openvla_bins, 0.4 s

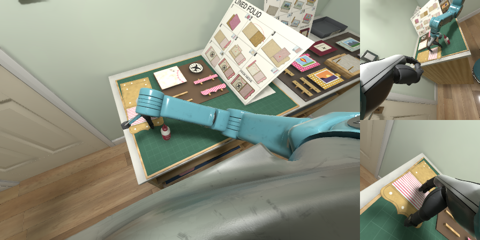R -136 -15 574, 1 53 85, -44 -76 48, 87, tips 15 -6 124, 21 93 126, 4 99 125. L -436 56 240, 0 50 87, -51 75 -43, 0, tips 32 -78 94, 29 -110 121, 5 -40 64. Base. Camera 531, 0 -50 -86

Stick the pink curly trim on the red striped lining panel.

188 88 126 130 127 128 149 128 140 128 128 118 128 128 116 128 128 128 128 128 128 128 0 128 128 128 128 128 128 128 128 128 128 128 128
